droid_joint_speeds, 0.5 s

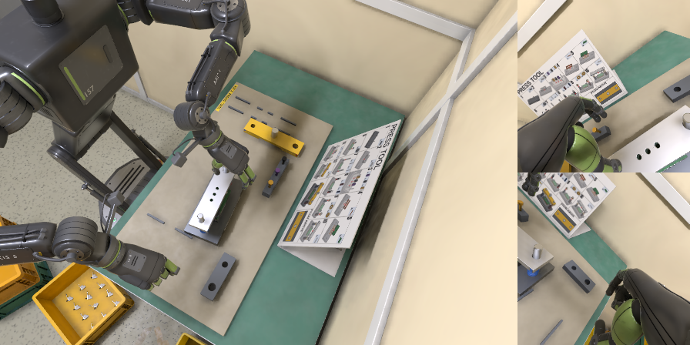R joints 110 76 -114 113 74 -51 32, 480 -332 182, 0 0 -100, 98 21 0, 26, tips 16 19 107, 17 75 108, 6 44 74, -10 40 66, -21 39 59. L joints 99 10 -101 94 61 -80 93, 518 -38 184, -1 0 -100, -100 -7 0, 70, tips 15 -4 125, 23 -89 125, 7 -90 126, -10 -40 66, -22 -39 59. Torso joints 476. Base. Camera 719 -380 972, -16 44 -88, 89 46 7

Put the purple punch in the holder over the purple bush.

[-0.01, 0.00, -0.01, 0.00, -0.01, 0.01, 0.00, 0.73, 0.000, 0.000, 0.000, 0.000, 0.000, 0.000, 0.000, 0.000, 0.000, 0.000, 0.000, 0.000, 0.000, 0.000, 0.000, -0.04, 0.36, -0.07, -0.04, -0.05, 0.30, -0.36, 0.27, 0.000, 0.000, 0.000, 0.000, 0.000, 0.000, 0.000, 0.000, 0.000, 0.000, 0.000, 0.000, 0.000, 0.000, 0.000, 0.005, 0.000, 0.000, 0.000]
